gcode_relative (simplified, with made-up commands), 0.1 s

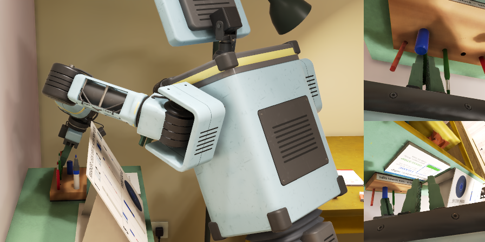R 464 -36 119, -15 62 -77, -97 -24 0, 13. L 602 204 81, 26 28 -92, -74 67 0, 7. Base. Camera -867 1301 762, 63 -72 -29, -75 -66 3

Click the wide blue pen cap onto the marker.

T2 G91 G1 X-0.2 Y-0.2 Z-1.2 A-0.2 B0.1 C0.0 S0.2
